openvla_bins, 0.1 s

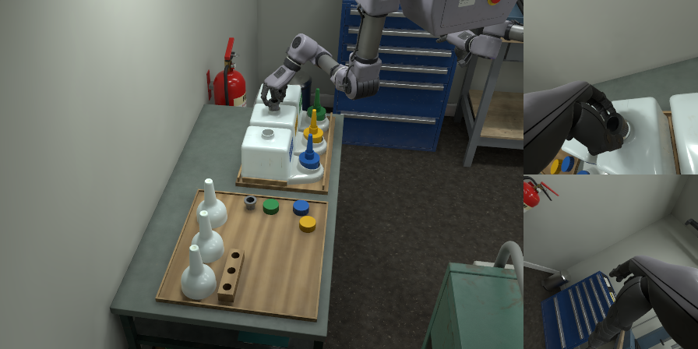R 707 -464 1975, 11 19 98, -54 -81 22, 96, tips 15 -12 123, 26 105 124, 5 106 125, -16 106 122, -40 102 103. L 47 -270 1921, 1 77 63, 90 -29 33, 36, tips 15 -21 124, 23 -73 125, 5 -72 126, -12 -42 56, -28 -39 51. Base. Camera 1234, -1 -77 -63

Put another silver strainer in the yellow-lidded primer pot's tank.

128 128 128 128 128 128 255 128 128 128 128 128 128 128 128 128 128 128 128 128 128 128 128 132 131 128 129 127 58 128 128 128 128 128 128 128 128 128 128 128 128 128 128 128 128 128 128
